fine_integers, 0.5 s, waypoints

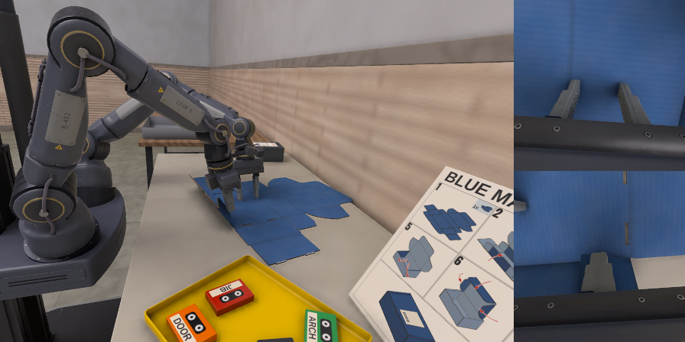R 477 -177 45, 24 5 -97, 18 -98 0, 0. L 568 -50 17, 5 -27 -96, -98 -18 0, 50. Base. Camera 303 -879 397, 31 89 -32, 95 -31 6
47685,-17731,4473,-30810,-2773,-3819,0,56758,-4987,1682,22610,-18942,3170,4995,0,0,0

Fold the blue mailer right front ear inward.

48238,-19065,12039,-30789,-2769,-3934,1300,56521,-4882,-257,22659,-19016,3037,5017,3,-35,-2
